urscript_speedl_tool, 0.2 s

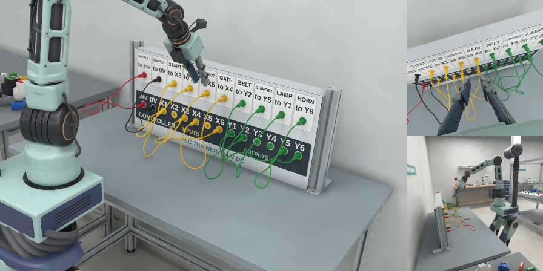R 15 464 1476, 35 80 49, 82 0 -58, 27. Base. Camera 796, 2 41 91, 100 -6 0

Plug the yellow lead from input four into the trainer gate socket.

speedl(in_tool([-0.089, -0.035, -0.130, 0.00, 0.07, 0.00]), a=5)
rq_move(204)
set_base([0.000, 0.000, 0.00])
